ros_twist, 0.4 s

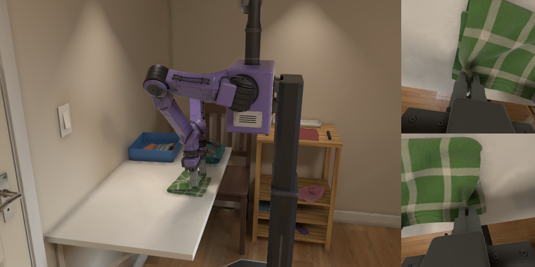R 264 -44 830, -11 0 -99, 1 -100 0, 4. L 270 93 831, -10 1 -99, 1 -100 -1, 10. Base. Camera -71 1509 1526, 21 -93 -31, -98 -22 0

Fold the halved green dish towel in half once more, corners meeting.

right_twist: {linear: {x: 0.081, y: 0.001, z: 0.155}, angular: {x: 0.02, y: 0.60, z: 0.06}}
right_gripper: {position: 0.000}
left_twist: {linear: {x: 0.074, y: -0.001, z: 0.154}, angular: {x: 0.01, y: 0.61, z: 0.06}}
left_gripper: {position: 0.005}
cmd_vel: {linear: {x: 0.000, y: 0.000}, angular: {z: 0.000}}
